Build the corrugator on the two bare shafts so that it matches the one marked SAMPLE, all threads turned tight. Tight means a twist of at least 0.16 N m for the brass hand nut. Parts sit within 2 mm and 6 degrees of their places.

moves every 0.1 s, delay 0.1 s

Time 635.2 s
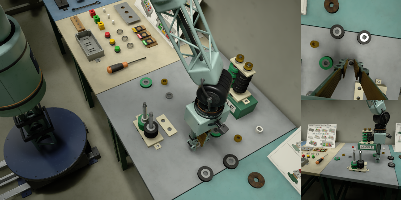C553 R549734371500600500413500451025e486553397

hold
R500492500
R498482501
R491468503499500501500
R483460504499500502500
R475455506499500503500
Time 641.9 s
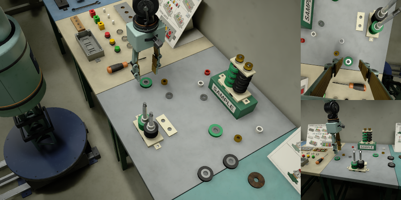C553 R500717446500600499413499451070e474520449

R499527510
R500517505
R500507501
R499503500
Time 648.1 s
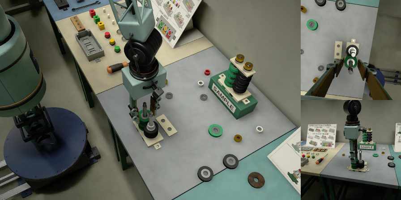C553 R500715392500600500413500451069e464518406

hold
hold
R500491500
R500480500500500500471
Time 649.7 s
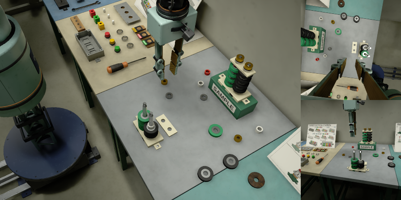C553 R523675414499600499413499451040e451499431

R540519538501500499500
R539523537
R537527536
R536530534
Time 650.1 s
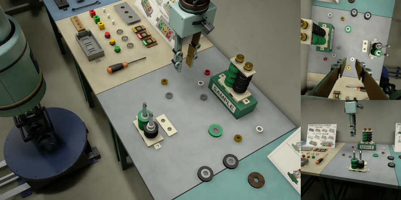C553 R539684429498600499413498451040e464510439

R534534532
R532538530
R529543528
R526546525
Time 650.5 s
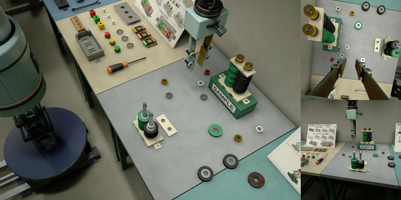C553 R552699441498600499413498451040e478524446

R521550521
R517551517
R512548512
R507542508
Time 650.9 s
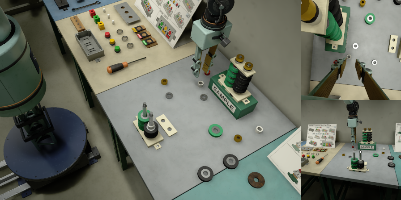C553 R559718448498600499413498451040e490540450

R504530504
R501520502
R500509500
hold
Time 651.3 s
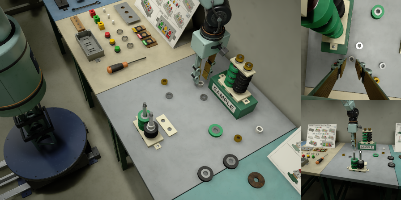C553 R560727449499600500413499451040e493546450

R500501500
hold
hold
hold
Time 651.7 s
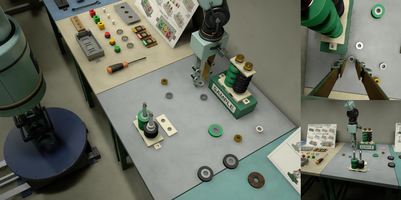C553 R560728449500600500413500451040e493546450

R501506499
R501513497
R501517498
R500514499
R500507500
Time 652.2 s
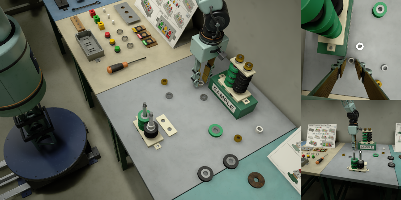C553 R561733448500600500413500451040e496550450

hold
hold
R499500500500500500476
hold
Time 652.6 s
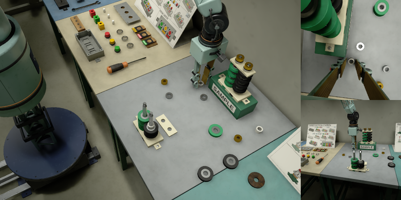C553 R560734448500600500413500451040e496551450

R500500500
hold
hold
hold
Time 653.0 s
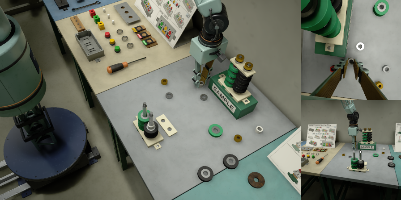C553 R560734448500600500413500451023e496551450

R500491500
R500480500
R500463500
R499454499
R493453494
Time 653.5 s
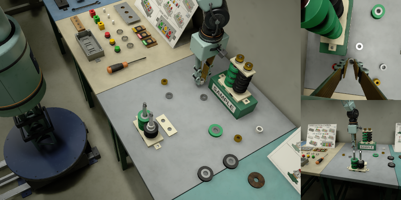C553 R560724448501600500413501451023e490541450

R486458488
R476466478499500503500
R468469471
R463474465499500504500
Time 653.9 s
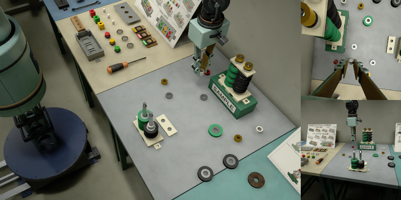C553 R553707442500600499413500451023e480527445

R461476464498500504500
R461480464498500505500
R460481464498500505500
R460483463498500505500
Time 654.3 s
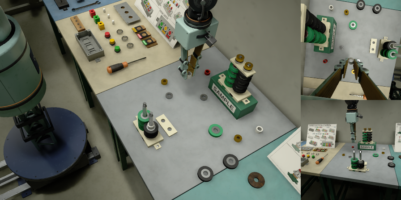C553 R537698428498600498413497451023e470516437

R459484462498500505500
R459486462497500505500
R458487462
R458490462497500504500
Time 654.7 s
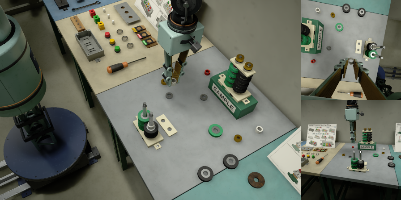C553 R521691413494600497413493451023e460508428

R459493462498500504500
R463498466498500505500
R468501471
R478504480
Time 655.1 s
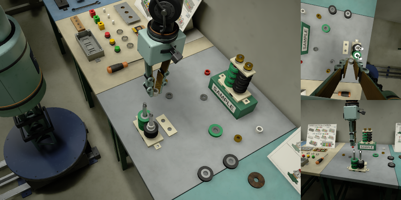C553 R505689398491599496413490451023e453504420

R486506488498500502500
R494505495
R499502498
hold
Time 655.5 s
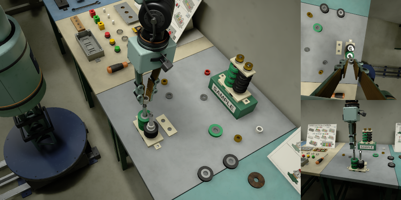C553 R500690394489599494413488451023e453504418

hold
R500508500
R499515500
R500517500
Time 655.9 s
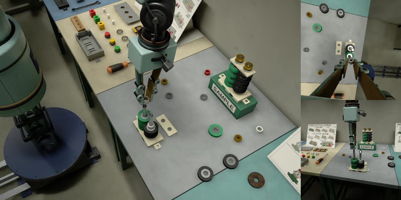C553 R500692394489599494414487451023e455506418

R500511500500500500500
R500507500
R500505499
R499502499
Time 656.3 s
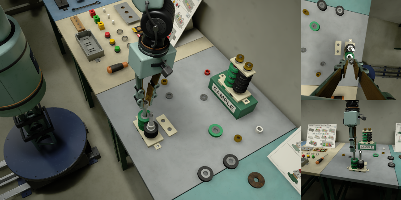C553 R500697394488599494413487452023e458508417

R498501499
R497502499502500497500
R497504499503500494500
R498509499505500492500
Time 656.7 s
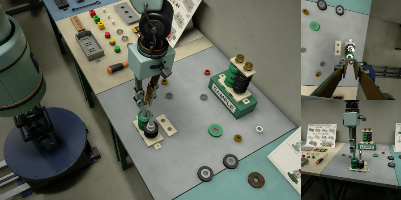C553 R499698394491600495413490451023e456508415

R499516500505500493500
R500526499503500496500
R500531500
R500528500
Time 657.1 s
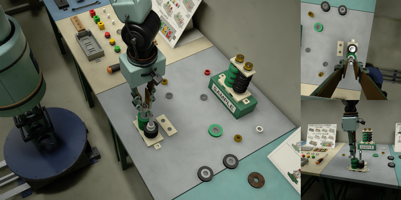C553 R499705393500600500413500451023e459512409

R500518500500500500516
R499507500
hold
hold
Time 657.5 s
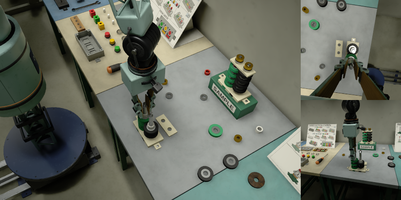C553 R499712393500600500413500451031e462516408

hold
hold
hold
hold
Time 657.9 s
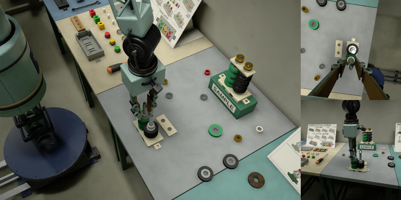C553 R499712393500600500413500451040e462516408

R500491500
R500480500500500500531
R500464500
R501454499
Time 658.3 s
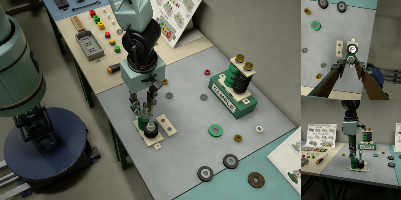C553 R499704393500600500413500451045e457510410

R506448495
R512451490
R523465479
R532479471
